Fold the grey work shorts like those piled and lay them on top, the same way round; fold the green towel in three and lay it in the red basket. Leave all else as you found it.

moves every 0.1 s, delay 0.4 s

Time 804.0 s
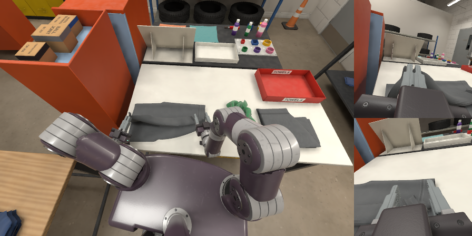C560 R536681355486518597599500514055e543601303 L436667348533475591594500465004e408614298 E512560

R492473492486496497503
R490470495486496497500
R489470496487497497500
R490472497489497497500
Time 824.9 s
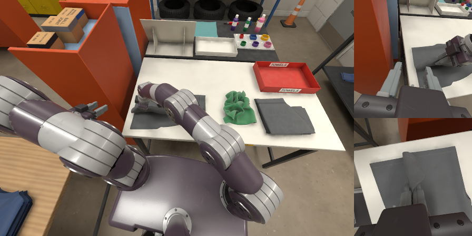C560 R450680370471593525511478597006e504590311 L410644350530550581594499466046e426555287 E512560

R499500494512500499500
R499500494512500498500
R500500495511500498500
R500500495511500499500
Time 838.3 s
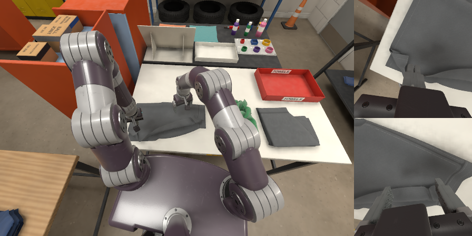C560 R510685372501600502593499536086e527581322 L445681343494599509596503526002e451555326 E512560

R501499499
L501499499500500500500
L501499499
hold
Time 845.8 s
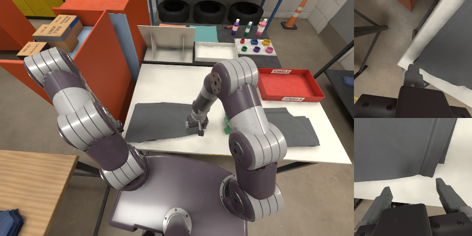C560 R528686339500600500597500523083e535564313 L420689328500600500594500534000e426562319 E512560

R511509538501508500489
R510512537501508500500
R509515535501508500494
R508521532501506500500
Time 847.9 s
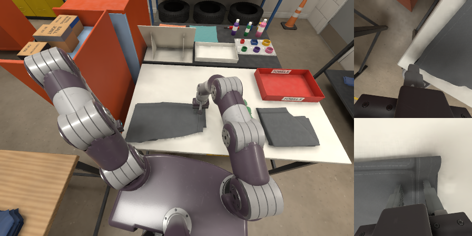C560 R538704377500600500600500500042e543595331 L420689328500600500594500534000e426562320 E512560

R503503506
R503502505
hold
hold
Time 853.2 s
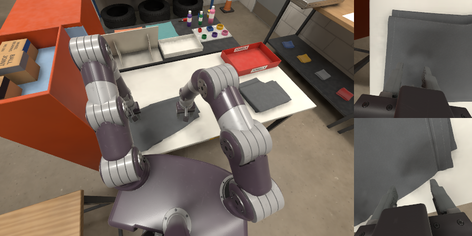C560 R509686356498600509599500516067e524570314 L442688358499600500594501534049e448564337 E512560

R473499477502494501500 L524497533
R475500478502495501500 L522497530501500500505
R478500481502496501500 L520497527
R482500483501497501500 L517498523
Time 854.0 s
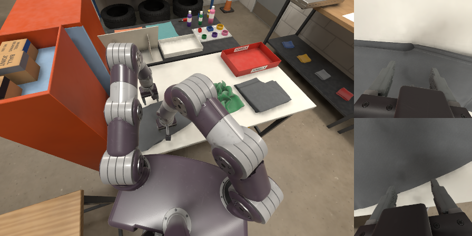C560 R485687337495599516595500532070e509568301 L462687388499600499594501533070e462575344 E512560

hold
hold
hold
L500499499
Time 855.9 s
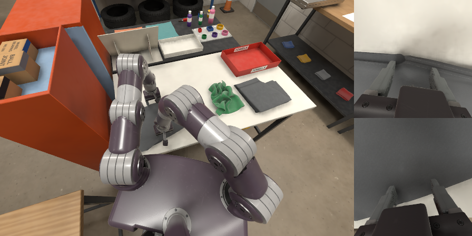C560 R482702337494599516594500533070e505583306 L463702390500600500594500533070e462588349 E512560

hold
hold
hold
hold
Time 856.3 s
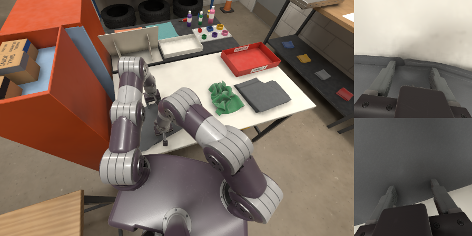C560 R481704338494599516594500534068e504584307 L462705390500600500594500533070e462589350 E512560

hold
R502502500497500498500 L501500499
R501503500493500497500 L501501499
R501504499492500497500
R501503499492500497503
R501503498494500498493 L500501499500500500490
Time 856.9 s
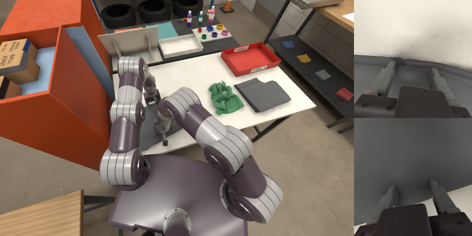C560 R481704338495599514594500534067e504584307 L463705390500600500594500533070e462589350 E512560

hold
hold
R501502498500500500497
hold
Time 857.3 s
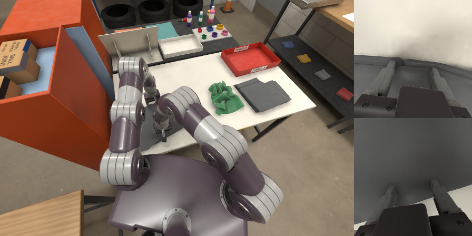C560 R481704338499600503594500534066e504586310 L462705390500600501594500533063e462589350 E512560

hold
R501503498500500500493 L501501498499500500490
hold
R502502498500500500497
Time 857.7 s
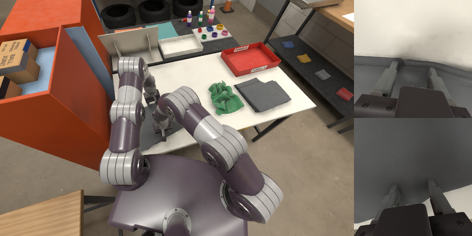C560 R481704338498600503594500533058e504586310 L462705390500600501594499533060e462589350 E512560

hold
R502503498500500500493 L500500499500500501490
hold
R501502498500500499497
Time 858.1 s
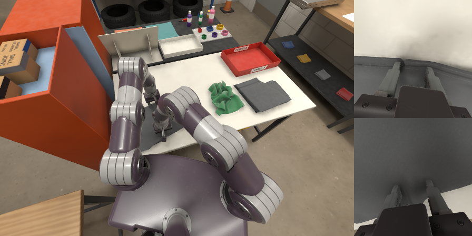C560 R481704338498600503594500533049e504586310 L463705390501600500594499533051e462589350 E512560

hold
R502503498500500500493 L501501498500500500491
hold
R502503498500500500497
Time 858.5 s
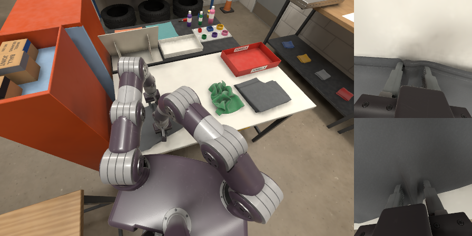C560 R481704338499600503594500533039e504586310 L462705390500600500594500533041e462589350 E512560

hold
R502503498499500500492 L500501499499500500490
hold
hold
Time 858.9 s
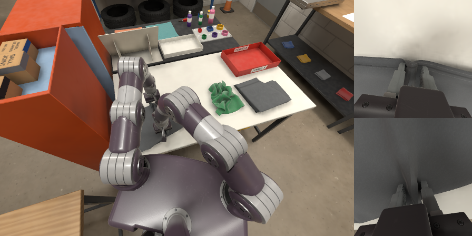C560 R481704339498600504594500534031e504586310 L463705390501600501594499533032e462589350 E512560

R502503498500500499500
R502503498500500499490 L501501499500500501490
hold
hold
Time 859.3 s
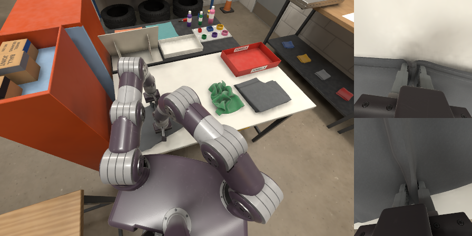C560 R481704339498600503594501534023e504586310 L462705390501600500594499533023e461589350 E512560

hold
R501503498500500500493 L500501499500500500493
R501503498500500500493 L500501499500500500493
R501503498500500500494 L500503499500500500494
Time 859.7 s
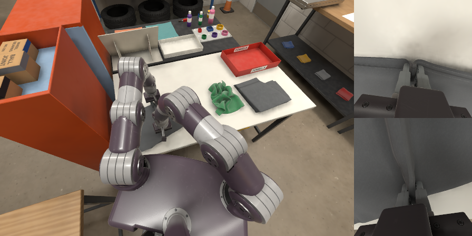C560 R481704339499600503594500534015e504586310 L463705390500600500594500533015e462589350 E512560

R502503498499500500494 L500503499500500500494
R502503498499500500494 L500502498500500500495
L500503498499500501495
R501503497500500499500 L500503498499500501495
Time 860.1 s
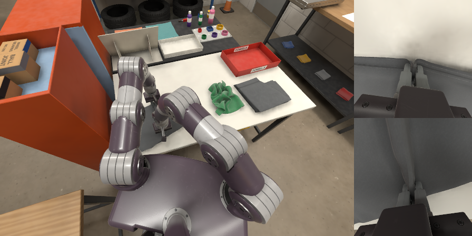C560 R481704339498600504594500534011e504586310 L462704390501600500594499533010e461589350 E512560

hold
hold
hold
hold
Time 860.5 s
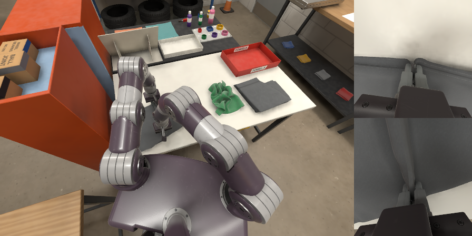C560 R481704339498600504594500533011e504586310 L463704390500600500594500533008e462589350 E512560

R502498498 L500498499
R502493498 L500493498
R501486498 L500486498
R501480498 L501480499
R501476497 L501475499
R501474498 L501474498
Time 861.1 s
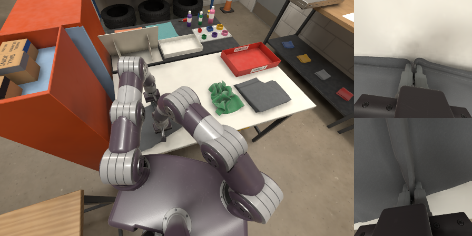C560 R481703338499600504594500534011e504585309 L463703390500600500594500533008e462588349 E512560

R501473499 L501473498
R501474499 L500474499
R501478499 L500478499
R501483499 L501482499
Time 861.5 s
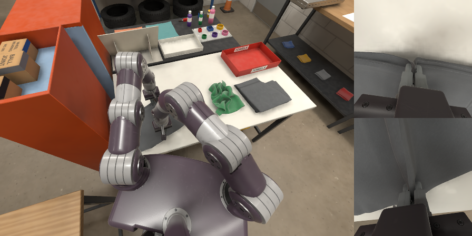C560 R481695338499600504594500534011e506577307 L463695390500600500594500533007e462580346 E512560

R500490499 L501489499
R500496499
hold
hold
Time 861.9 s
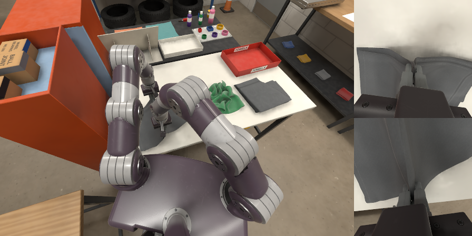C560 R482685338499600503594500533011e509570304 L463685389500600500594500533007e462573343 E512560

hold
hold
hold
hold
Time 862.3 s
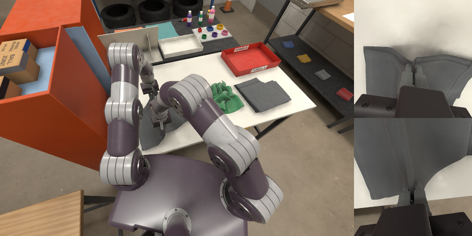C560 R481684338499600503594500533011e509570304 L463684390500600500594500533007e462573343 E512560

R501496499 L501496499
R501491499e500493501 L501491499e500493500
R501486498e500487501 L501485499e500487501
R501481498e499482502 L500480499e499482501
R501477499e500479501 L500477499e499479500
R501472499e501476499 L501472499e500476499
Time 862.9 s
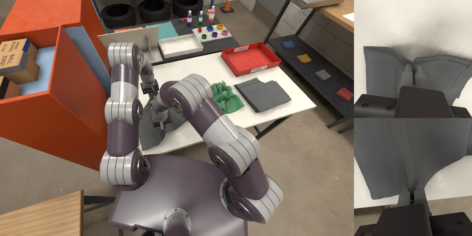C560 R481683338499600503594500533011e509569304 L463683389500600500594500533007e462572343 E512560

R500473499e501476499 L501473499e500476499
R501476498e500478500 L501475499e500478500
R501477498e500479501 L501477499e500479500
R501477499e500479501 L501477499e500479500
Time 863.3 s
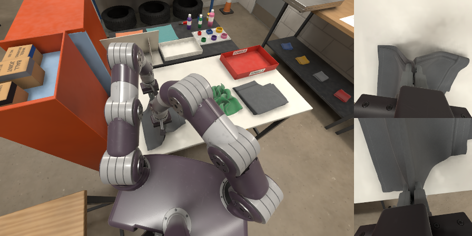C560 R481682338499600503594500533010e509569303 L463682390500600500594500533007e462572343 E512560

R501478499e500480501 L501477499e500479500
R501479499e500480501 L500478499e499480501
R501477498e500479501 L500477498e499479500
R501478498e500479501 L501478498e500480500
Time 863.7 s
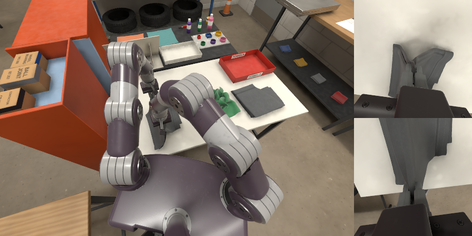C560 R481682338499600503594500533010e509568303 L463682390500600500594500533007e462572342 E512560

R501480498e500481501 L501479499e500481501
R500478499e500480501 L501478499e500480501
R500477499e500479501 L501477499e500479500
R501477498e500479501 L501477499e500479500
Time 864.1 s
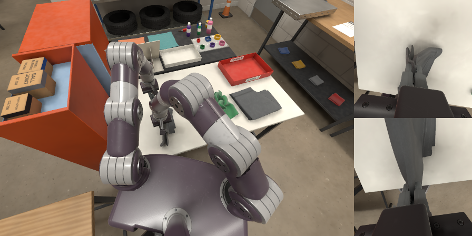C560 R482682338499600503594500533010e509568303 L463682390500600500594500533007e462572342 E512560

R501477499e500479501 L501477499e500479500
R501478499e500480501 L501477499e499479500
R501478498e501480501 L501477498e499479500
R501478499e500480501 L501478498e499480501
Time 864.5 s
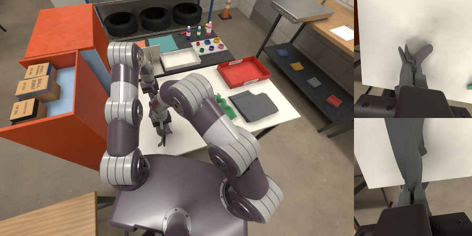C560 R481682338499600503594500533010e509568303 L463682390500600500594500533007e462572342 E512560

R501483498e499483502 L501483499e499483502
R501489498e499489503 L500488499e499489503
R501494499
hold
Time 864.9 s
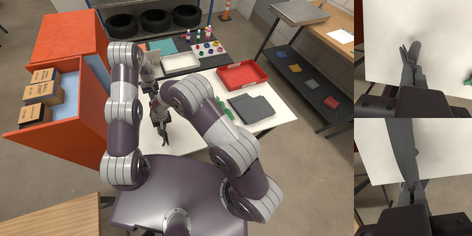C560 R481682338499600503594500533010e509569303 L463682389500600500594500533007e462572342 E512560

hold
hold
hold
hold
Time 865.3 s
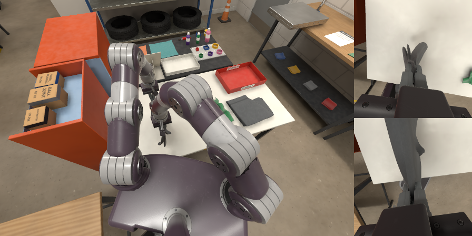C560 R482684338499600503594500533010e509570304 L463684389500600500594500533007e462573343 E512560

hold
hold
hold
hold
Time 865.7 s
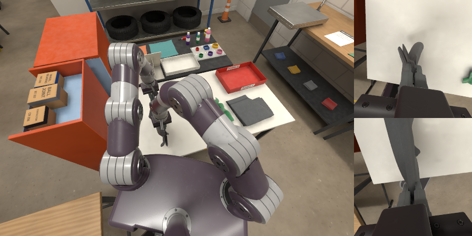C560 R482684338499600503594500533010e509570304 L463684389500600500594500533007e462573343 E512560

R509497499500497500500 L504497498501497500500
R518496501500494500500 L507495497501494500500
R524495502500492500500 L510494496500492500500
R528494503500491500500 L511494496500491500500
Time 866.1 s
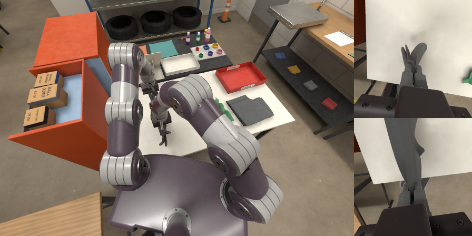C560 R482684338499600503594500533010e509570304 L463684389500600500594500533007e462573343 E512560

R530494504500490499500 L512494495500490500500
R532494504500489499500 L512494495500489500500
R533494505500489499500 L513493494500489500500
R534493507500488500500 L514493493500488500500
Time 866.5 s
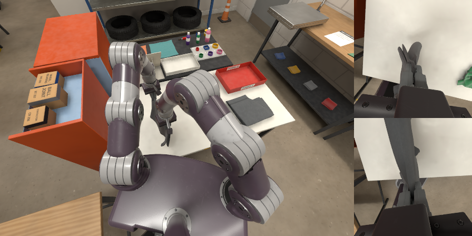C560 R490682339498600503590501544010e514567305 L466682389500600500590500543007e464571342 E512560

R536493508500487500500 L516493492500487500500
R537493509501486499500 L517493492500486499500
R537493509501486499500 L518492492501486499500
R537493510500486499500 L517492490500486500500
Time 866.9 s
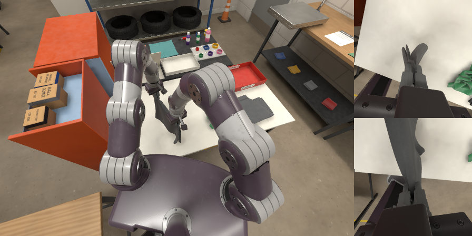C560 R504680342498600502581501558010e523563308 L471680387500600500582500558007e467569340 E512560

R537493510500486499500 L518492489500486500500
R536492511500486499500 L519492489500486500500
R535492511500486499500 L520492489500486500500
R534492512501486499500 L520492489500486500500
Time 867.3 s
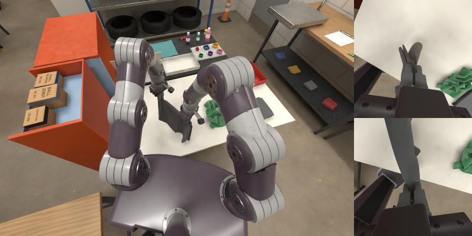C560 R519678346497600502567501574009e533561310 L478678383500600500568500573007e471566338 E512560

R533493512501487500500 L520493489500486500500
R531493511500487500500 L520493489500487499500
R529494511500487499500 L519494489500487499500
R527493511501488499500 L518494489500488500500
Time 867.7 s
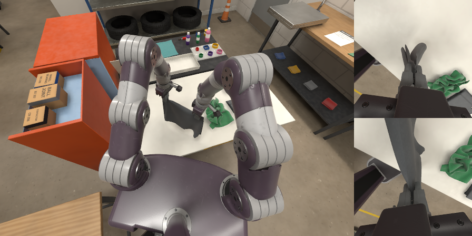C560 R534675352497600501550500586009e542559311 L486675379500600500551500586007e476563335 E512560

R524494510501489499500 L517494490500489500500
R521494508500490499500 L516494491500490500500
R519495507500492499500 L514495491500491500500
R516496507500493500500 L512496492500493500500
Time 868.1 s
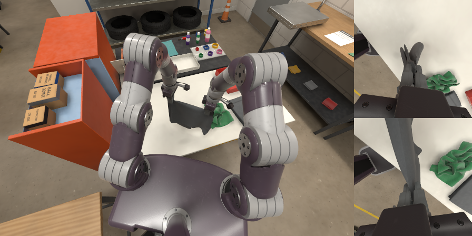C560 R547672357496600501533500594009e550560313 L494673375500600500534500594007e480560332 E512560

R509497504 L506497495500496500500
hold
R499498499501500499500
L499498499
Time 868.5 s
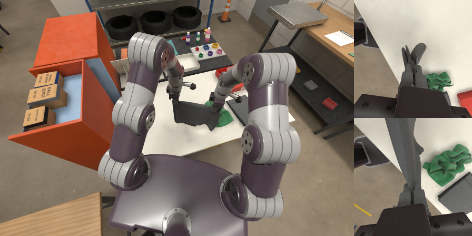C560 R555671361496600500520501598009e555561314 L500671372500600500521500598007e483559329 E512560

hold
hold
hold
hold
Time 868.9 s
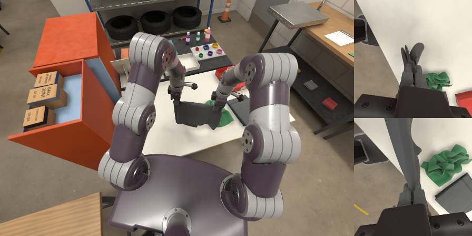C560 R556671361497600501519500598009e555561314 L501671371500600500520500598007e484559329 E512560

hold
hold
hold
L499499498500499500500
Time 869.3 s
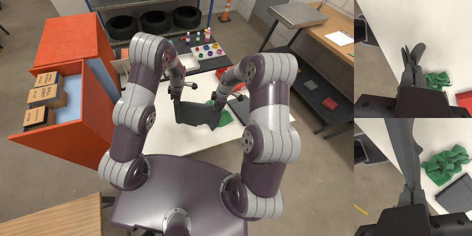C560 R555671361497600501520500598009e555561314 L501671372500600500520500598007e484559329 E512560

hold
L500499499
hold
hold
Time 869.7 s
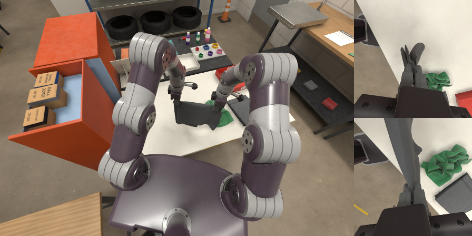C560 R556671361497600501520500598009e555561314 L501671371500600500520500598007e484559329 E512560

hold
hold
hold
hold
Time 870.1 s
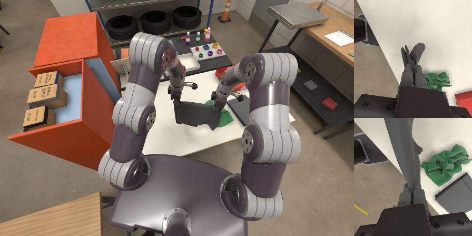C560 R556671361497600501520500598009e555561314 L501671372500600500520500598007e484559329 E512560

hold
hold
B500498501
B501493503
